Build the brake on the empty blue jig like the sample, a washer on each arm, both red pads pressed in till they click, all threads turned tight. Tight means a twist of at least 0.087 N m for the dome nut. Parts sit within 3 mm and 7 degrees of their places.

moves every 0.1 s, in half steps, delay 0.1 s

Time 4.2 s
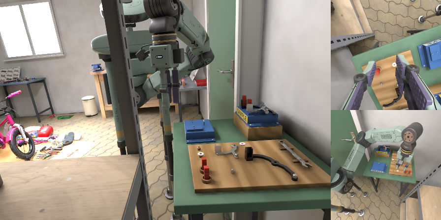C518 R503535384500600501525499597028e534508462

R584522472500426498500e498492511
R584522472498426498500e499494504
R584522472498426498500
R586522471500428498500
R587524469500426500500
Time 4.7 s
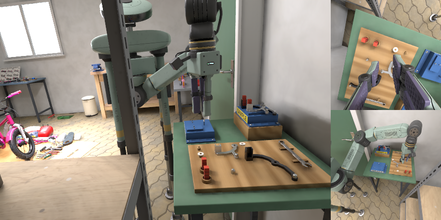C518 R528542376500600501452499588026e534507462

R589524469500426500500
R589526469500428498500
R591528468500428498500
R593532466500428498500
R597540465500430498500
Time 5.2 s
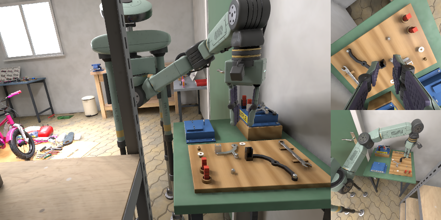C518 R551548369499600501410499544026e532512452

R591548466500436498500
R580558471500444498500
R568566475500452498500
R541564483500468498500
R516552490499482496500
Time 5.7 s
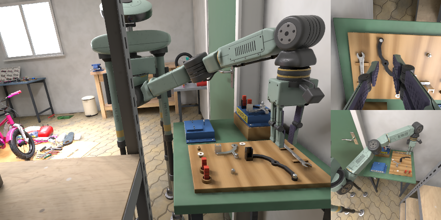C518 R572562362499600501400499493026e529523437

R501528496
R500510498
R500502498498500500500
hold
hold
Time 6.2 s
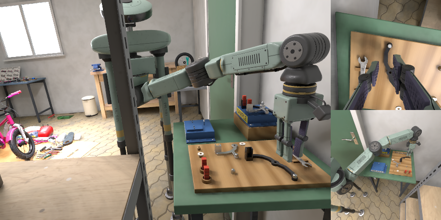C518 R573568361500600500401500488026e531525439

R496516499
R494536499
R496544501
R500540500
R500530500
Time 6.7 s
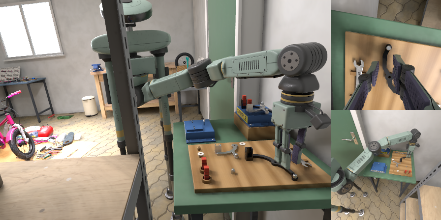C518 R572575361500600500401500488026e533527441

R500522502
R500512500
R500504500
hold
hold
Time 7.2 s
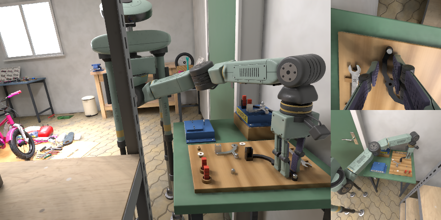C518 R572579361500600500401500488026e534528442

R500500500500500500481
hold
hold
hold
hold
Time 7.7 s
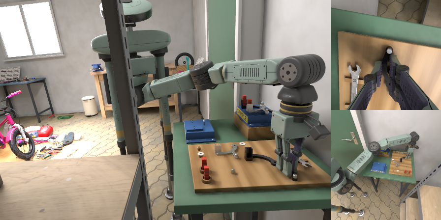C518 R573579361500600500401500488013e534528442

hold
hold
hold
R500498500
R500486502
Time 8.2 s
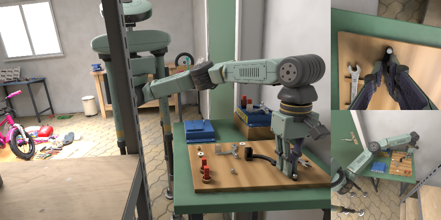C518 R573579361500600500401500488012e534528442

R497472507
R483464528
R472462551
R461466574
R453476588
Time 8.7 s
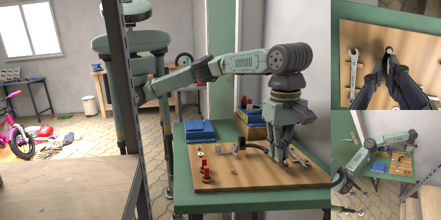C518 R567571371501600499401501488012e539521456

R449482595
R449482595e520488602
R448482593e514496595
R448484593e514512593
R448482593e507510591
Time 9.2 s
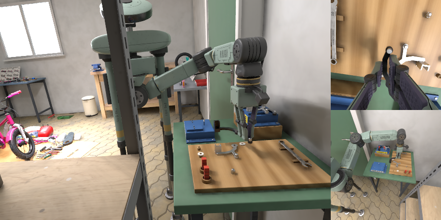C518 R554566395501600499401501488012e543517485

R451482594
R451482594
R450482592
R450488590e487508583
R454496583e489518574
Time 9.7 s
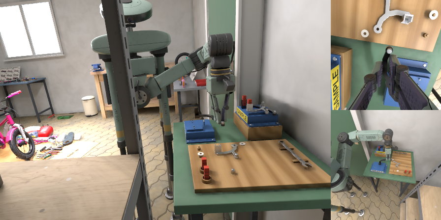C518 R540562419501600499401501488012e541517509

R466512560
R481522535
R491520514
hold
R500500502
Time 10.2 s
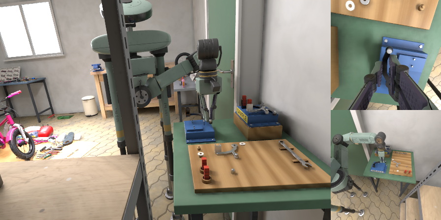C518 R535565428500600500401500488012e539520517

hold
hold
R500504498500502500500
R500508498
R500510500
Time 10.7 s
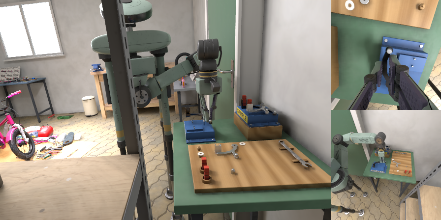C518 R535566428500600500401500489012e540520517

R500508500
R500508500
R500510500
R500510500
R500510500
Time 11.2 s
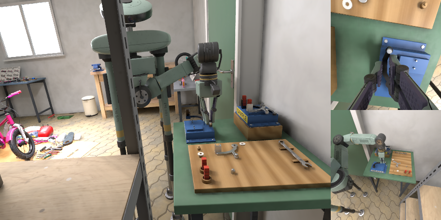C518 R535568428500600500401500489012e540522518

R500510500
R500510500
R500510500
R500510500
R500510500
